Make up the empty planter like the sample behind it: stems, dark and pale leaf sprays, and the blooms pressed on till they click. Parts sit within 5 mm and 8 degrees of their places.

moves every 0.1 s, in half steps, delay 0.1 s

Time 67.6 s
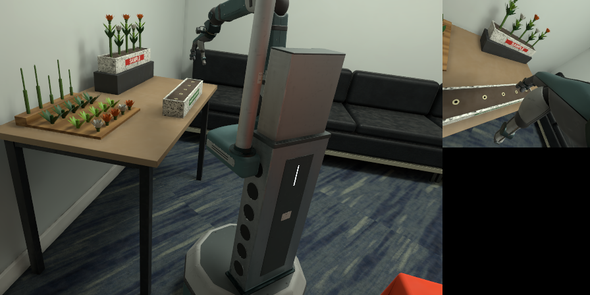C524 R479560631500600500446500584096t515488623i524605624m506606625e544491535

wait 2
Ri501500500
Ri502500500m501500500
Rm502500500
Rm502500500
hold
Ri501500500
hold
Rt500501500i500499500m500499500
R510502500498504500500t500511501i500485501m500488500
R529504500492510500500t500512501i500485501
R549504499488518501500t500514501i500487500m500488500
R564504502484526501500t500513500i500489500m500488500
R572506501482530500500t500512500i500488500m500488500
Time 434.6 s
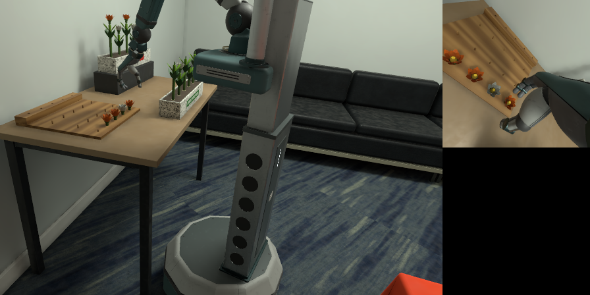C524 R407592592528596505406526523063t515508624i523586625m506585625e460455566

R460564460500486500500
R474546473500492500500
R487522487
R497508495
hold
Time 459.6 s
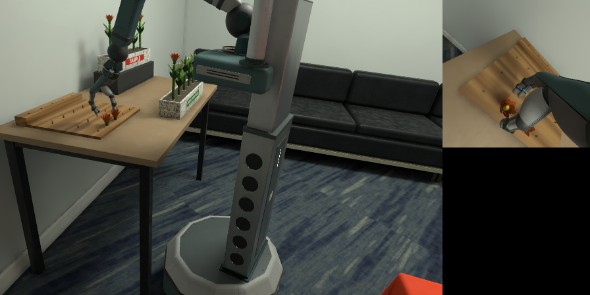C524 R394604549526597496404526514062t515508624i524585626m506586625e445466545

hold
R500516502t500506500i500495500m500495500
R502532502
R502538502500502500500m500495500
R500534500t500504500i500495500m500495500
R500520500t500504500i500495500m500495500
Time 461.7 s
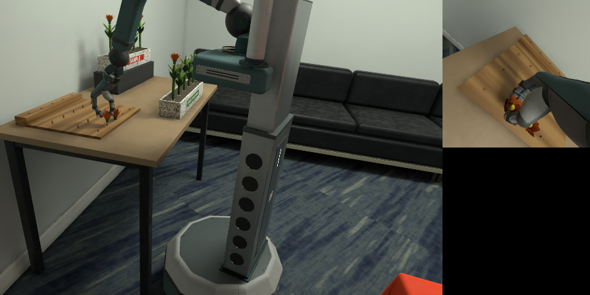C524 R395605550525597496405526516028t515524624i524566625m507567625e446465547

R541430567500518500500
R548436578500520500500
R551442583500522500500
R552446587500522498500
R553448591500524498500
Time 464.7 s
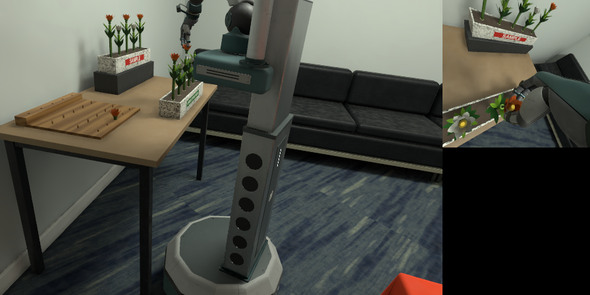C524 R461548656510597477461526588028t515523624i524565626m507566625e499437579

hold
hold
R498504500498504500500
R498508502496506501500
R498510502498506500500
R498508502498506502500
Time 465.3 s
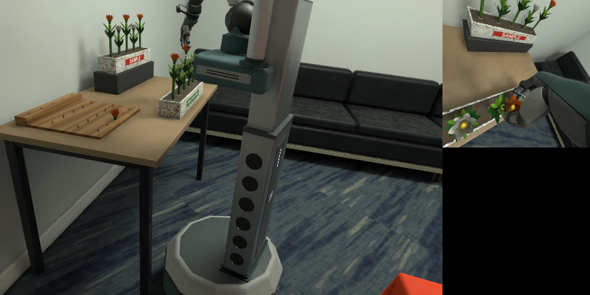C524 R461549656509596475463527589029t515522624i524565626m507567625e499438580

R498512500
R498518500
R500514500
hold
hold
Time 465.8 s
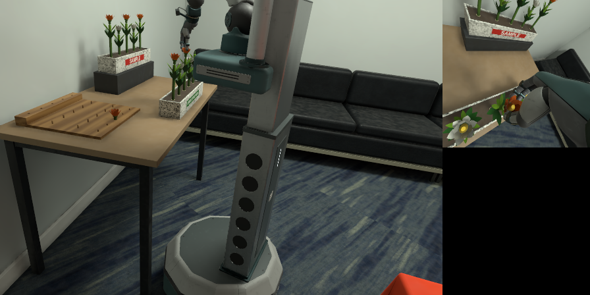C524 R460552656508596474465527590029t515522624i524565626m507567625e498439582

R500500500
hold
hold
hold
R500508500t502519496i498491498m499492498
R500516500t503529491i498485495m499487495
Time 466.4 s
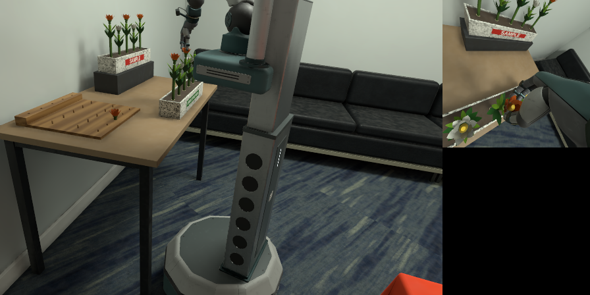C524 R460552656508596474465527590029t515522624i524565626m507567625e498440582

R500520500t504536487i497481493m499483493
R500522498t504536487
R500528498
R500534498m499483493
hold
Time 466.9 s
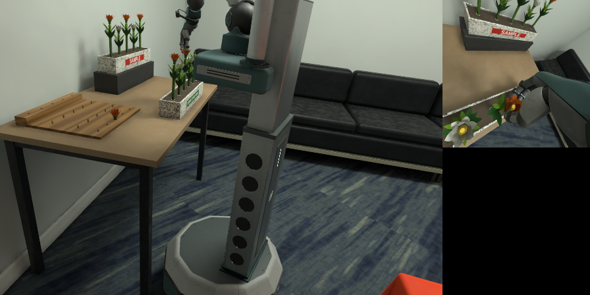C524 R460554657508596475464526590026t515524624i525563625m506566624e498440583

hold
hold
R500514498
R502500498
R500490498
R500482498
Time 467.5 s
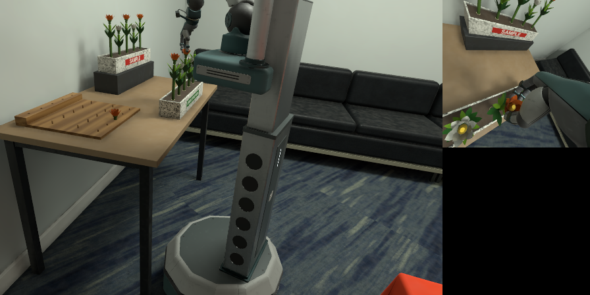C524 R461554657508596474464527589026t515523624i525563625m505566625e498440582

R500482498
hold
hold
hold
hold
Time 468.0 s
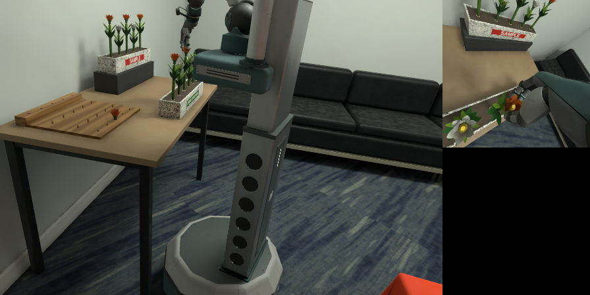C524 R461551656508596474465527590026t515524624i525563625m505566625e498439581

hold
hold
Rt503535487i496482493
R498502498
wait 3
R498506500t501518495i499491497m501491496
R498512500t501500500i500499500m500499500
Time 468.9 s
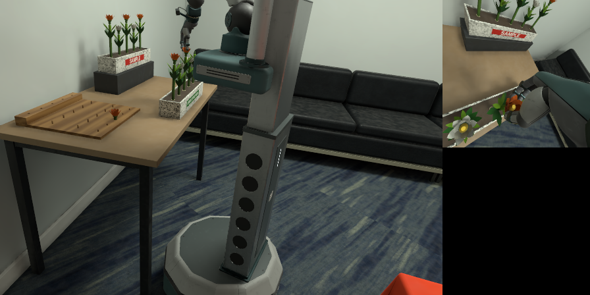C524 R460552656508596474464527590026t514524624i524564625m505566625e498439581

Rt500498500i500502500m500502500
Rt500496500i499504500m499504500
Rt500491500i500513500m500510500
Rt500482500i500523499m501520500
Rt501488500i500517499m501515500
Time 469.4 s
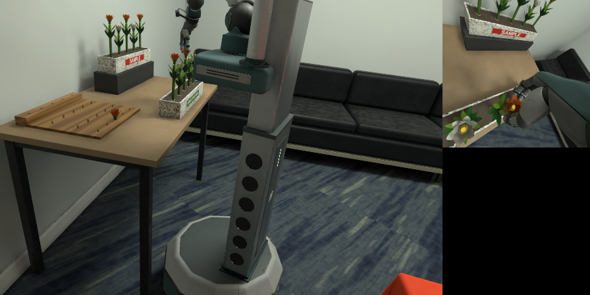C524 R460553656508596474464527590042t515516624i524573626m505574625e498440582

R500498500t501495500i499508500m501508500
R500480498
R500462498
R499458496i500499500
R494464491500498500500
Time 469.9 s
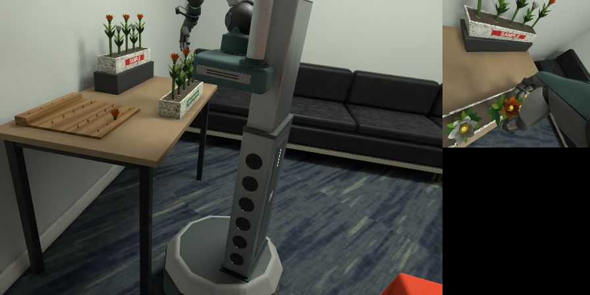C524 R460549656508596474464527590063t515508624i524586626m506586625e499438580

R483468479500494500500
R473470463500490500500
R458484440500484498500
R442502423500478498500
R434524416500474498500
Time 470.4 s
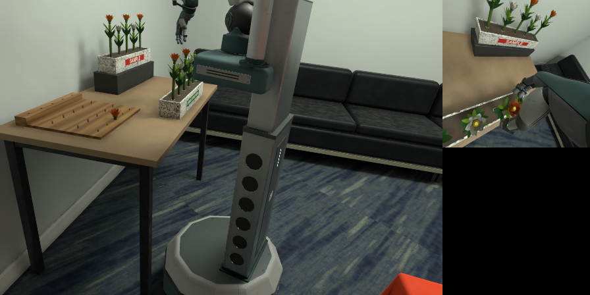C524 R453542646511596475456527586063t515508624i524585625m506586625e498433571

R434540414502472498500
R436548412502472500500
R436554414502472500500
R436558416502470498500
R437560418502470498500
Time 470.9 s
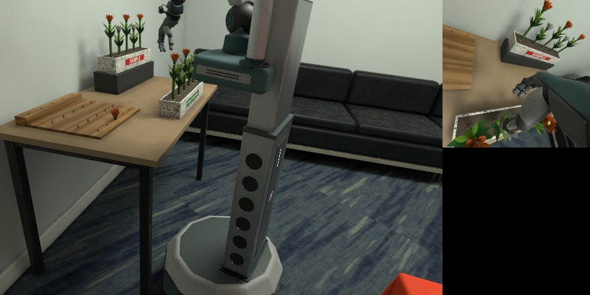C524 R438553624518596481436526572063t515508624i524585625m506586625e490434567

R439562417502470500500
R438562415502470500500
R441564417502468500500
R441564417502470500500
R441566417502470500500
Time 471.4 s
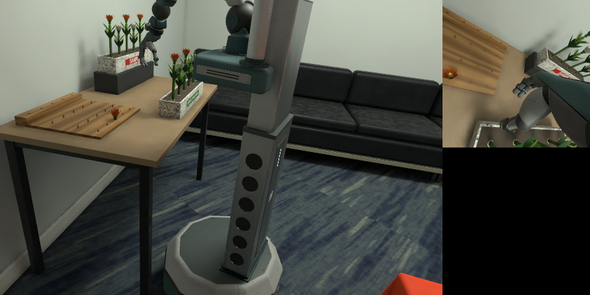C524 R423569604524596489419526552063t515508624i524585625m506586625e476441566

R439564419502470500500
R441564419502470500500
R441564419502472502500
R443566418502474502500
R444566420502474502500
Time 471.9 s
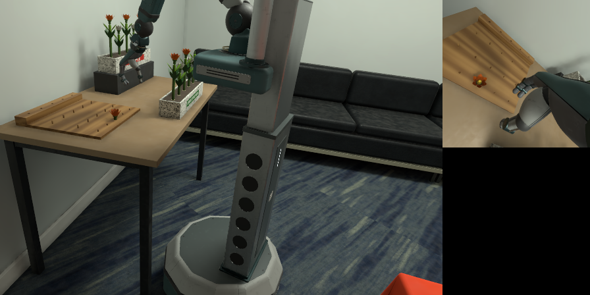C524 R409587584527596498408526530063t515508624i524585625m506586625e459453561

R446568424500478500500
R454566432500482500500
R466554450500488502500
R479538468500492502500
R490520482
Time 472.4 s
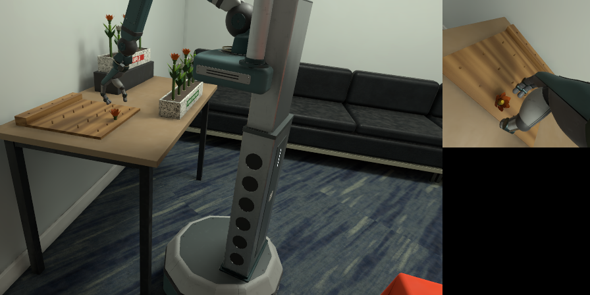C524 R398602569527596503405526515063t515508624i524585625m506586625e449464555

hold
hold
hold
hold
R500516500t500506500i500495500m500495500
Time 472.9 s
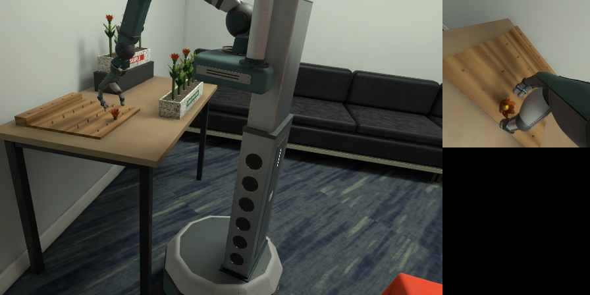C524 R397604566526596503404526513063t515508624i524585625m506586625e447466554

R502532500
R502538500m500495500
R500534500t500505500i500495500m500495500
R500520500i500495500m500495500
Rt499504500i500495500m500495500
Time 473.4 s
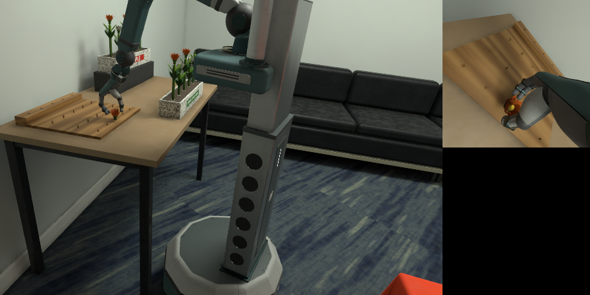C524 R397612566526596503404526513049t516515624i524579626m506579625e445472555

Rt499504500i500495500m500495500
Rt500504500i500495500m500495500
Rt500504500i500495500m500495500
Rt500504500i500495500m500495500
Rt500504500i500495500m500495500
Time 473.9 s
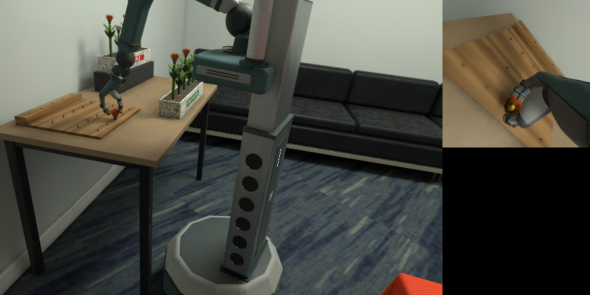C524 R397612566526596503404526513036t515520624i524571626m506571625e444473555

Rt500500501i500494500m501500500
Rt500499500i500494500
R502500502t500503499i500499499m500498499
Rt501510498i500498499m500495499
hold
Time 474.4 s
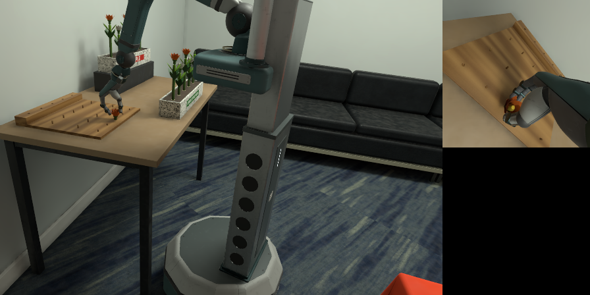C524 R397612566526596503404526513032t515521624i524566625m507569625e444473555

R500500500t501509499i499497499
Ri499496499m500495499
Rt500509499i499495499m499494498
Rt500509498m499494498
Ri500495499
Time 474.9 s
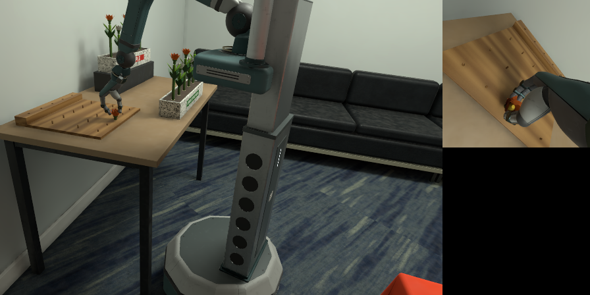C524 R397612566526596503404526513029t515523624i524566625m506568625e444473555

hold
hold
hold
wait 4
R500486502
R503464503
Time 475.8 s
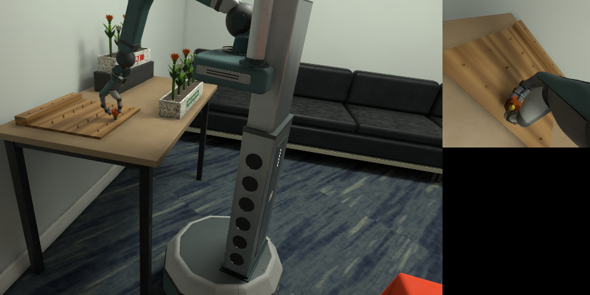C524 R397612566526596503404526513027t515525624i524565625m506567625e445472555

R510442518500504500500
R520428545500510500500
R532428569500516500500t500508499i499495499m500494499
R538434582500520500500t501509499
R544442589500522498500t501511498i499495499m500494498
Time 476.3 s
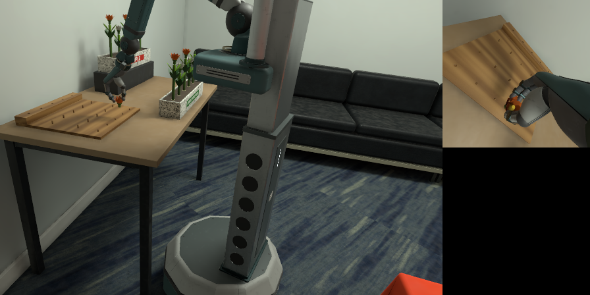C524 R401598575526597502405525519026t515525624i524564625m506567625e452461558

R545448594500524498500t501512497
R546452598500524500500t501513497i499493498m500492497
R546454598500524500500
R548456598500522498500
R549456600500522500500
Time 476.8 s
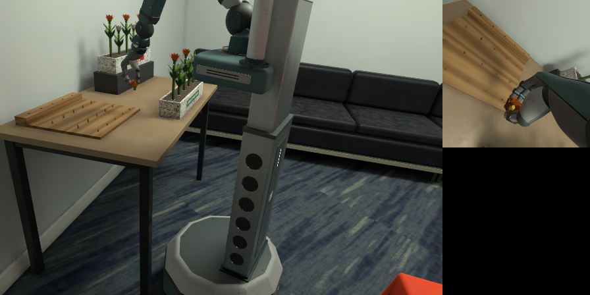C524 R413583600526596495412526541024t515525624i524564625m506566625e467450569

R549458600500522500500
R549460600500522500500
R549462600500522500500
R549460602500522500500
R551460599500522500500
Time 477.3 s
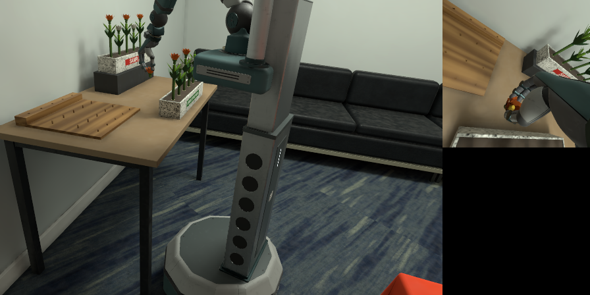C524 R423573623525596491421526556024t515525624i524563625m506566625e476447576

R550462598500520500500
R552462597500520500500
R554464597500518500500
R556464596500518500500
R558464596500518500500
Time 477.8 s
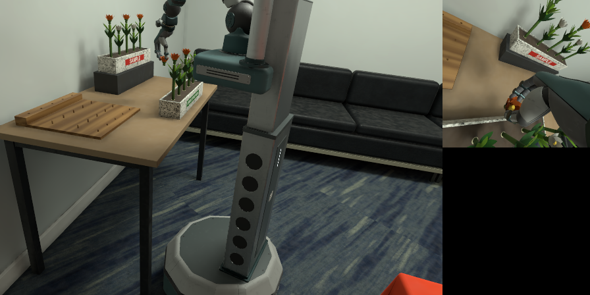C524 R436563648523596486434526570024t515525624i524563625m506565625e484447583

R558464596502518500500
R559466593502518500500
R561466593500518500500
R561468593500516500500
R561472593502516500500
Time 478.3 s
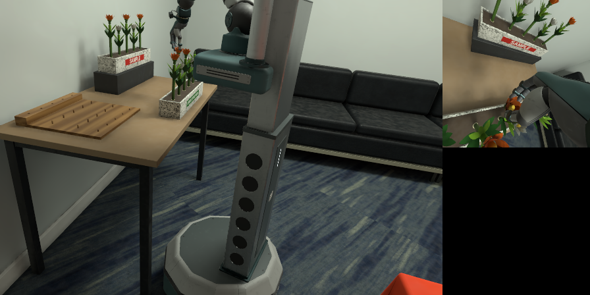C524 R452553675520596482448526581024t515525624i524563625m506565625e493453594

R562474595502516500500
R558478588500514500500
R552488579500512500500
R540496561502508500500
R527500541502506500500
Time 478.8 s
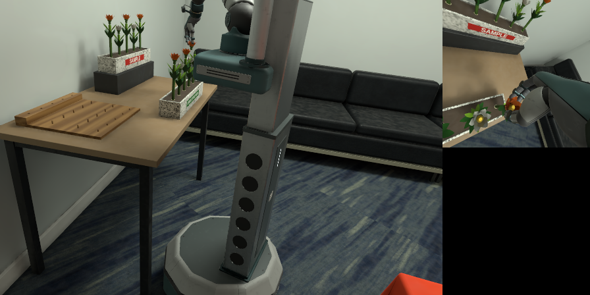C524 R466548697517596479458526587024t515525624i524563625m506565625e498465605

R516500525
R509502514
R504502509
hold
hold
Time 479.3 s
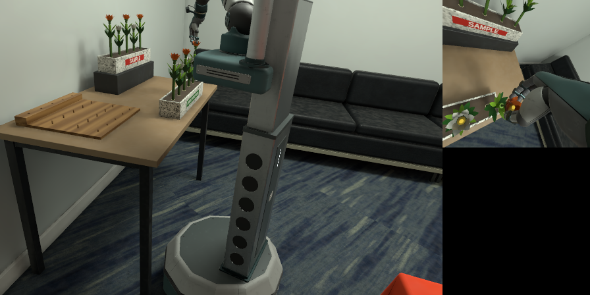C524 R469548703517596479460526588026t515524624i524563625m506566625e498469607

hold
hold
Rt500514497i499495499
hold
hold
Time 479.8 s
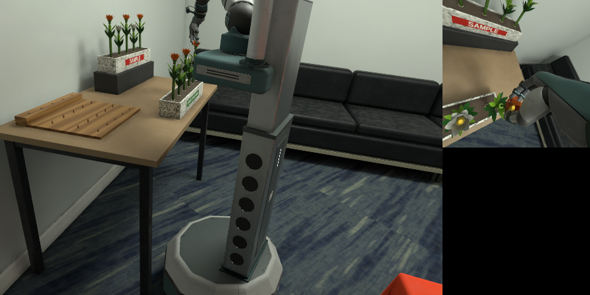C524 R469548703517596479460526588027t515523624i524563625m506567626e498469607

R498502500498500498500
R496506501495498497500
R497508503495496497500
R497508503495496497500
R498512500498498498500
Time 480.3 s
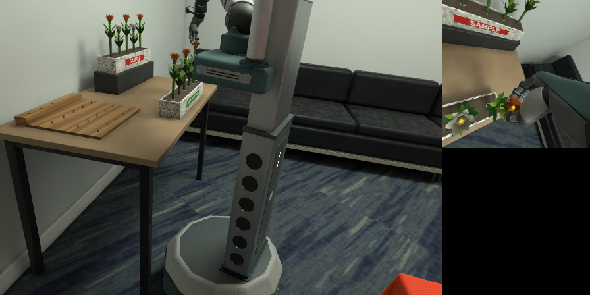C524 R468549703519596477459529587027t515523624i524564625m506567626e498471608

R498518500
R500514500
hold
hold
hold
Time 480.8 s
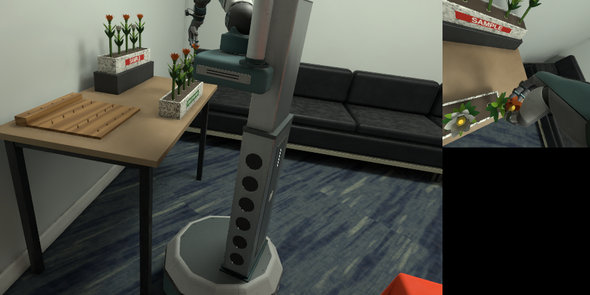C524 R468552703520595476458530586027t515523624i524564625m506567626e497474609

hold
R500508500t502519496i498492498m500489496
R500516498t503530490i497487495m500484493
R500520498t504537486i497483494m499480491
R500522498
R500528500
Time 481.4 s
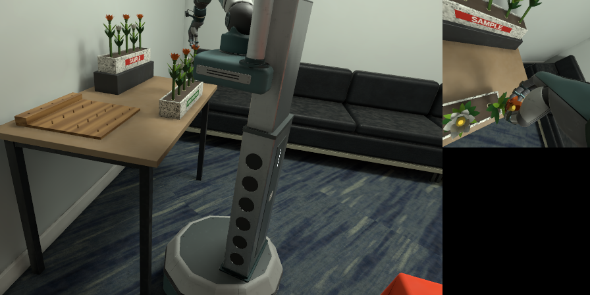C524 R468553703519595477458529586025t514524624i523563625m506567625e497474610

R498534500
R498534500
Rm500482493
hold
hold
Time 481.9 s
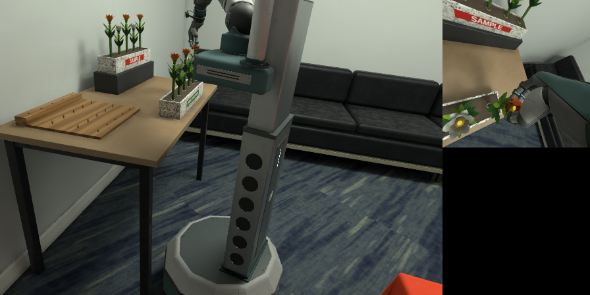C524 R468554703519595477458529586025t513523624i523561625m505566625e497475610

R499518496
R497504497
R498492498
R498484498
R500484498
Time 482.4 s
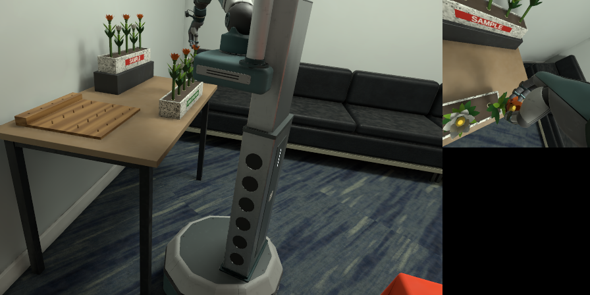C524 R468553703520595476458530586026t514524624i524562625m505567625e497474610

hold
hold
R498500500
hold
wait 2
R500506500t503528491i498487495m500485494
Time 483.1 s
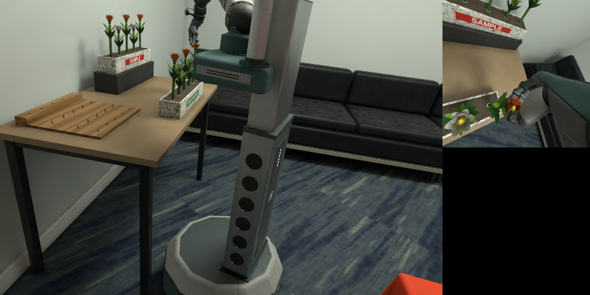C524 R468551703520595477458530586026t514524624i524562625m505567625e497474609

R500512500t501510498i499496498m500495498
Rt500499500i500501500m500501500
R498504498t500497500i500503500m500503500
R498500498t500495500i500504500m500504500
Rt501485500i500520500m500516500
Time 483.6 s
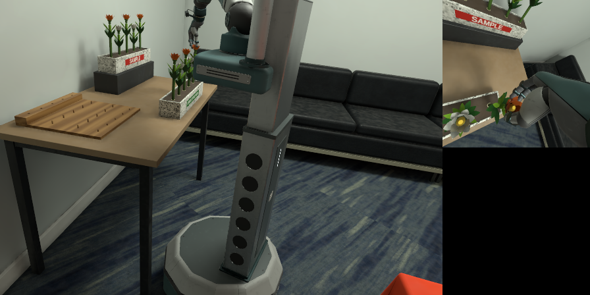C524 R468553703520595477458530586032t513521624i524565625m505570626e497474609

Rt502477499i500529499m501523499
R500496500t501486499i500520499m501516499
R500480500t501495500i500507500
R502462500m501500500
R506456499
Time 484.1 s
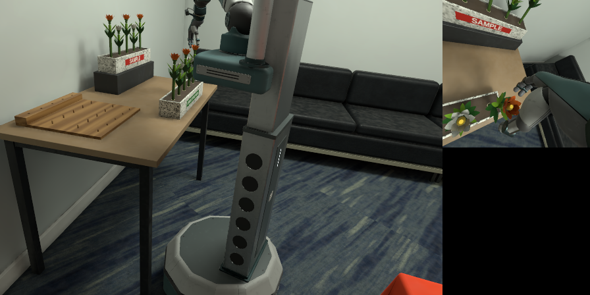C524 R468549703520595477458530586072t515503624i524590625m506590625e498473609

R514458497500502500500t500501500
R529460492500504500500t500501500
R548464485500506500500
R571468476500510500500
R585474469498514500500
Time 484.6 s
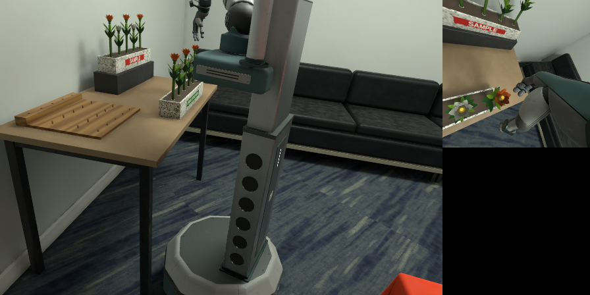C524 R476540701519595476461529587070t515504624i524589626m507590625e501465606

R583482469498514500500
R570486474500510500500
R549490483500506500500
R534492488500504500500
R519494494498504500500
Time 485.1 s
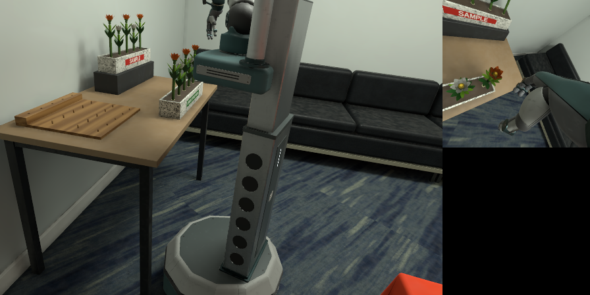C524 R493536694516595475470529591070t515504624i524589626m507590625e509453599

R511496495
R506498499
hold
hold
hold
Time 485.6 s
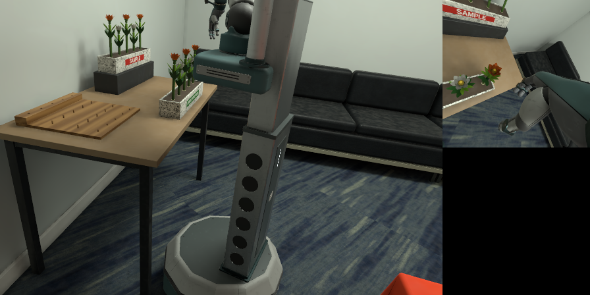C524 R495535694516595474471530591070t515504624i524589626m507590625e510452598

hold
hold
hold
hold
hold
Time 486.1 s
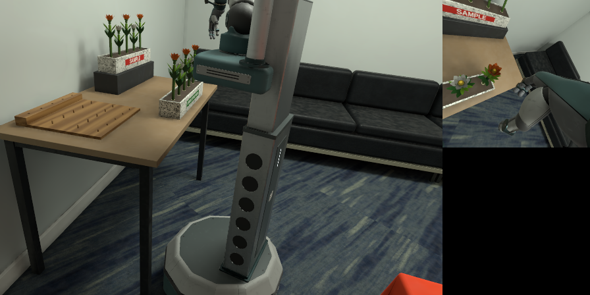C524 R495535694516595474471530591070t515504624i524589626m507590625e510452598

done
